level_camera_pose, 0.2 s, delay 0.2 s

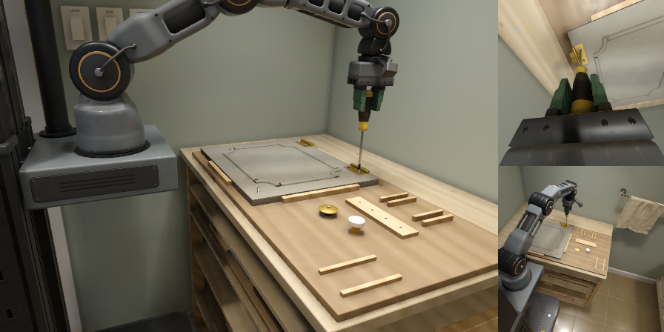R 294 154 891, -1 100 0, -97 -1 -25, 32. Base. Camera 362, 0 33 94, 100 -1 0
R573538473499600500403499475032 B500500500

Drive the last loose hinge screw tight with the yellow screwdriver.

R573539472499600500463499407001
